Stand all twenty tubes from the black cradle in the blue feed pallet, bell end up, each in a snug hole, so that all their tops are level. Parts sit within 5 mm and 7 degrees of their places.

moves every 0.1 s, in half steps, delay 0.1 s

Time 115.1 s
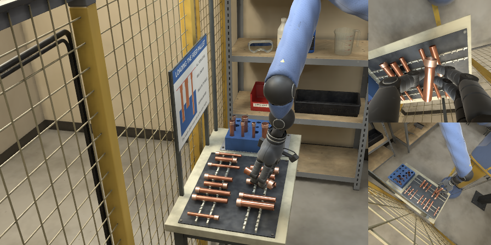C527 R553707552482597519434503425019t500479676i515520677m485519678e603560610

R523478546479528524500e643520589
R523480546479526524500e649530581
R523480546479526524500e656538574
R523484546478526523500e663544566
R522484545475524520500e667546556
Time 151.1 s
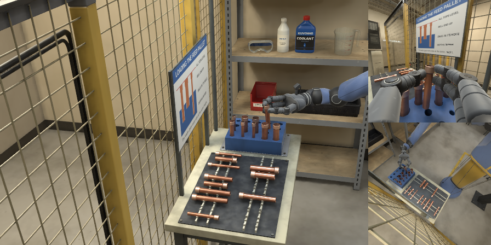C527 R576696660411495454454503589014t500481676i515519678m485516677e728632632

R499514496
Ri500482493
hold
hold
hold
hold
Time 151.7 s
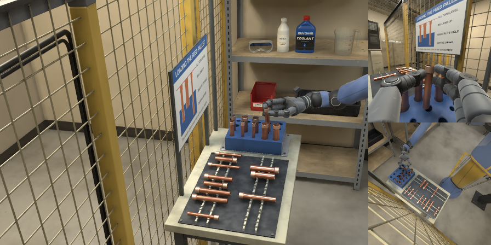C527 R576699660411495454454503589014t500481676i515519678m485516677e728636630

R500498497503500506500
R500500497504500510500
R500504497507500510500e489540488
R500500497505500509500
R500504497503500506500
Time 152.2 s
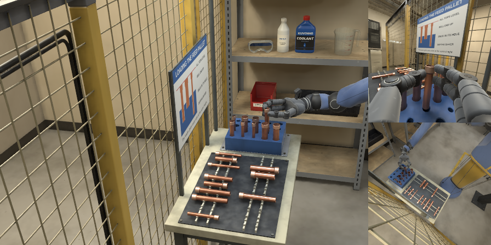C527 R576700660412491454454497589014t500481676i515519678m485516677e728640629

R500504497501500504500e493532490
R499504496e493532490
R499506496e495524491
R500504497e493520493
R500504497e495518494
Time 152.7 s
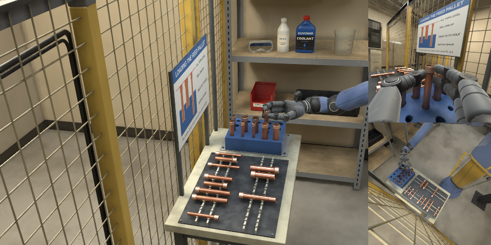C527 R576702660412489454454496589014t500481676i515519678m485516677e727645627

Re493516495
hold
hold
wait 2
Ri500482492m500488496
hold
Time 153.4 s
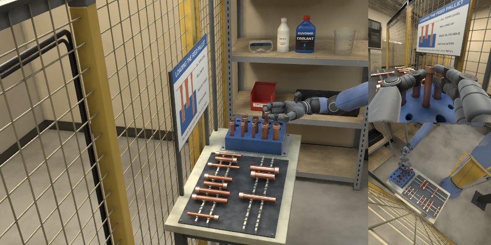C527 R576703660412489454454496589014t500481676i515519678m485516677e727646626

R499494496
hold
hold
hold
R502504496
R502514496
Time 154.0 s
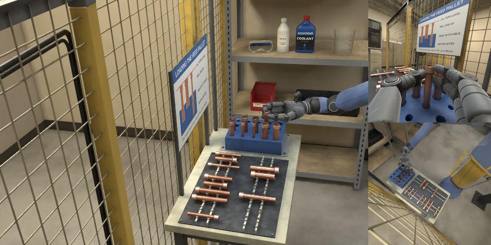C527 R576702660412489454454496589014t500481676i515519677m485516677e727646627

R502522496e492534488
R500526497e492538485
R500526497e488536487
R499518499e485530489
R500514497e492520491
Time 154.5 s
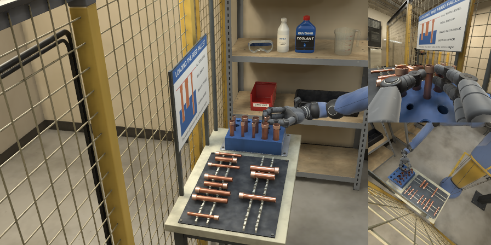C527 R576709660412489454454496589014t500481676i515519677m485516677e726651624

R502508496e492518494
Re493512495
R500498497
hold
hold
Rt500514495i500486495m500491497
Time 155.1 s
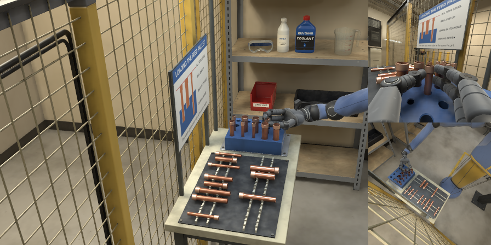C527 R576711660412489454454496589014t500481676i515519677m485516678e726654623

Rt500505498i500495498m500497499
Rt500499500i500501500m500501500
Rt500498500i500502500m500502500
Rt500497500i500503500m500503500
Rt500497500i500503500m500503500
Rm500503500
Rt500498500m500504500
Rt500498500
Rm500503500
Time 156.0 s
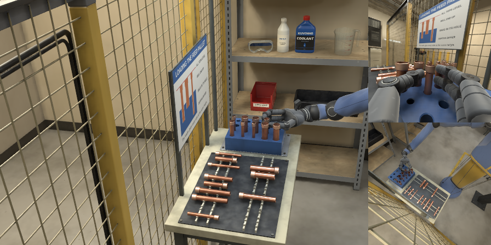C527 R576712660412489454454496589024t500476676i515523678m485522678e726654623

R501496499
R511494503
R522490510t500499500i500501500
R533484513
R538478515504500502500e522498494
R535470512518502502500
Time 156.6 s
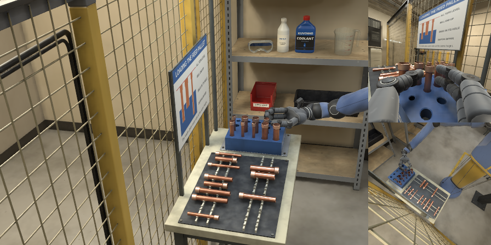C527 R580710662412489454454496589027t500474676i515524678m485524678e728652623

R527462506537506505500
R516452497560506510500
R509448486579506512500
R502448479587504510500
R500454473589500509500
